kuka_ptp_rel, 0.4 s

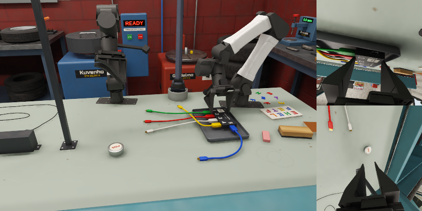R joints 15 -25 111 59 93 76, 321 -194 211, 56 10 -82, 72 44 54, 29. L joints 71 -28 151 50 131 80, 187 179 27, 65 13 -75, -20 98 -1, 70. Camera 1056 -8 493, -89 -8 -46, -8 100 -1

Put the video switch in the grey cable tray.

R: GRIP(28.9)
L: PTP_REL {A1 4.09, A2 -1.67, A3 -6.03, A4 9.75, A5 0.16, A6 5.41}
L: GRIP(69.1)
